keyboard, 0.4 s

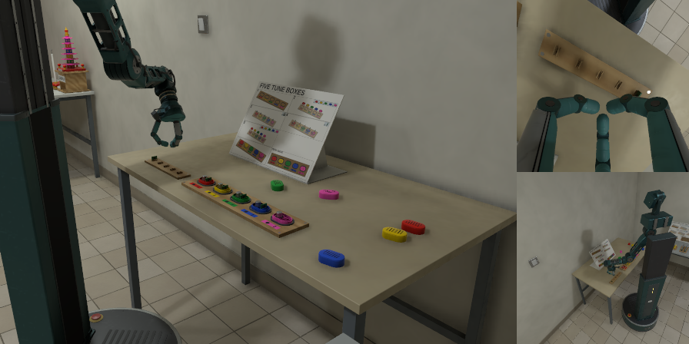R -304 426 1518, -5 100 -7, -62 3 79, 13, tips 0 -14 137, 13 7 137, -13 7 136. Base. Camera 495, 0 32 95, 100 0 0

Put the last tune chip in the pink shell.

> a58 f16 w29 i3 l3 x1
